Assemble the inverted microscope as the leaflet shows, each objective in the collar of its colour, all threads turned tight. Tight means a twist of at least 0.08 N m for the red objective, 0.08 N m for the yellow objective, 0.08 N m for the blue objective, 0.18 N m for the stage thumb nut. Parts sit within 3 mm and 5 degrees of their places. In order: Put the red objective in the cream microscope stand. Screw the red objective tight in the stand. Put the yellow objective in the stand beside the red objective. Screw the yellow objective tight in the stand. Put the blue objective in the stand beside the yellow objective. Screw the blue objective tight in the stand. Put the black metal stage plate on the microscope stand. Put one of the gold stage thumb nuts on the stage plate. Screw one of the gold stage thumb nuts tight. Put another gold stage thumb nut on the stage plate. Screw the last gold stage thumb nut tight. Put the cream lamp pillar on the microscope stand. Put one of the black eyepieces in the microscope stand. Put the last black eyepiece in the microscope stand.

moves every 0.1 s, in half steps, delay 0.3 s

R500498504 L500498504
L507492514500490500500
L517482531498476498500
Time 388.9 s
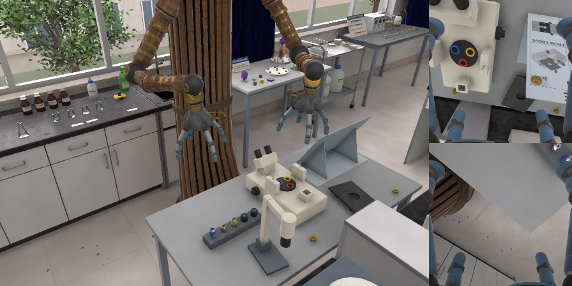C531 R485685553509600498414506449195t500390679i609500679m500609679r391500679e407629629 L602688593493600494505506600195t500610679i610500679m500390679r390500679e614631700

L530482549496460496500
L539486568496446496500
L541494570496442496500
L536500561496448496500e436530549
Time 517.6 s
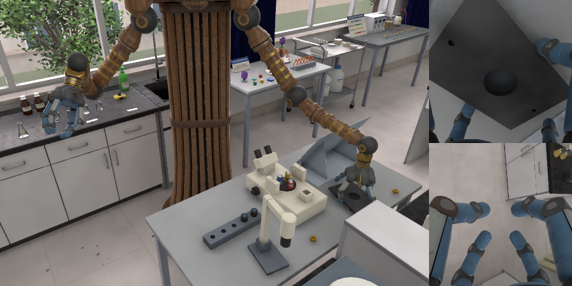C531 R354647523481571432402490516050t500465679i535500679m500535679r465500679e343658653 L663758555500600501407501463133t500577679i629500670m500425679r371500671e601664636

L498458502
L500446500i496500502r502500501e510498512
L500444502r503500501e510496508
L500462502e506496500
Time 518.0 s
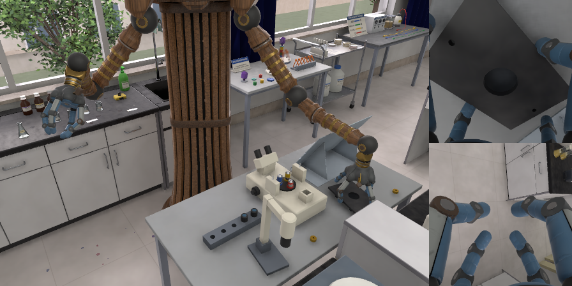C531 R354647523481571432402490516050t500465679i535500679m500535679r465500679e343658653 L663755555500600501407500464133t500578679i618500676m500425679r377500674e600665637

L500482502r503500501e504494496
Li499500500r504500502
hold
L498490500
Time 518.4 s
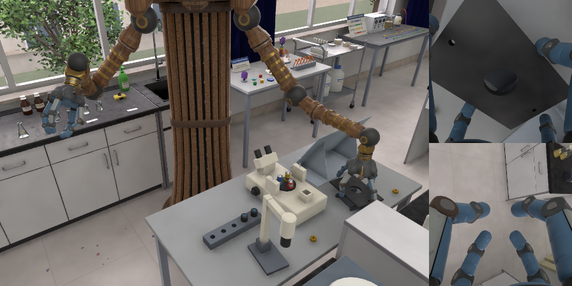C531 R354647523481571432402490516050t500465679i535500679m500535679r465500679e343658653 L663748555500600501407500464133t500578679i616500677m500426679r380500675e601665639

L492466502500504500500
L484434503500508500500
L480410505500508500500
L476400505500510500500
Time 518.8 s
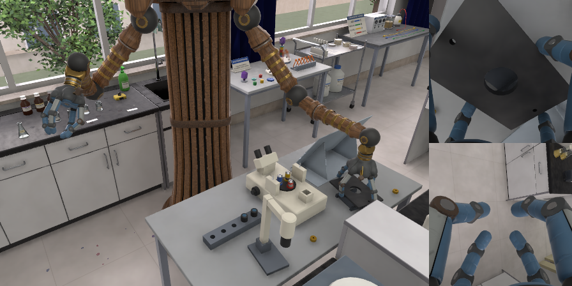C531 R354647523481571432402490516050t500465679i535500679m500535679r465500679e343658653 L662746555500600501406500465133t500579679i615500677m500426679r383500677e601665639

L476396503500510502500e510496510
L476396503500510502500e516492507
L478396505502510502500e516488501
L474398503502512502500e518486495
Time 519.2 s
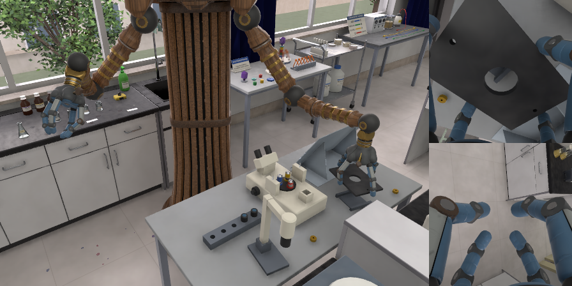C531 R354647523481571432402490516050t500465679i535500679m500535679r465500679e343658653 L658728556501600500404501471133t500579679i615500677m500426679r383500677e600666642

L474398503502512502500e520484493
L472398505502512502500e534474501
L460408504500518500500e559458524
L446426506500526500500e572448541
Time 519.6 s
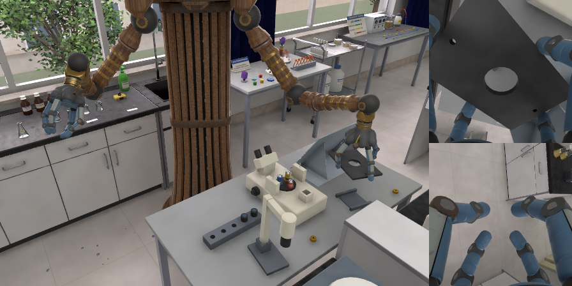C531 R354647523481571432402490516050t500465679i535500679m500535679r465500679e343658653 L653707556501600500402501479133t500579679i615500677m500426679r383500677e602665644

L430444509502534502500e564452541
L414456511502540504500e549460530
L404468510502544504500e541464526
L400478508502546504500e545456524
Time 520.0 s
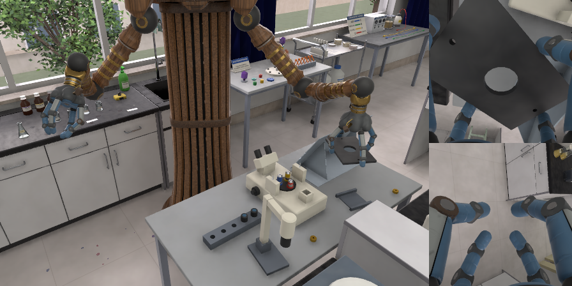C531 R354647523481571432402490516050t500465679i535500679m500535679r465500679e343658653 L644690556502600500400502495133t500579679i615500677m500426679r383500677e613658649

L398490508500548504500e551444522
L398500510500548504500e553434514
L397504512502548504500e554426502
L398506510502548504500e555418488
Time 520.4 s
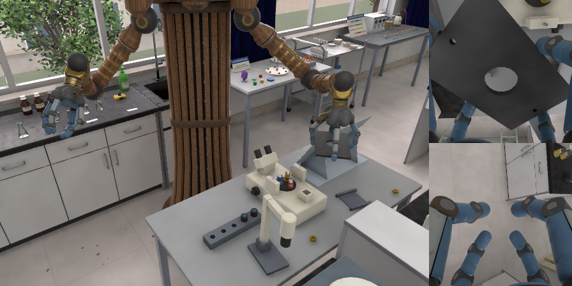C531 R354647523481571432402490516050t500465679i535500679m500535679r465500679e343658653 L623685558502600500404502528133t500579679i615500677m500426679r383500677e622650656

L400512510500546504500e547418474
L400518510500546504500e525452467
L410532508500542504500e501492468
L428556507500534504500e487516475
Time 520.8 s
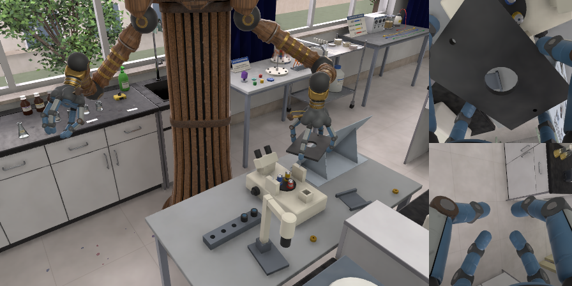C531 R354647523481571432402490516050t500465679i535500679m500535679r465500679e343658653 L599688559502600500423502564133t500579679i615500677m500426679r383500677e636630656

L452572506500522502500
L472580505500512502500t500472496m499540492r501500500
L486574503500506502500
L496560504
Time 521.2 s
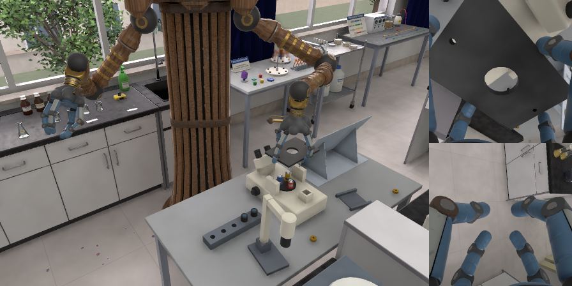C531 R354647523482571432402490516050t500465679i535500679m500535679r465500679e343658653 L583700561501600500442501581133t500579679i615500677m501426679r383500677e635632651

L500538502
L500514502
hold
hold
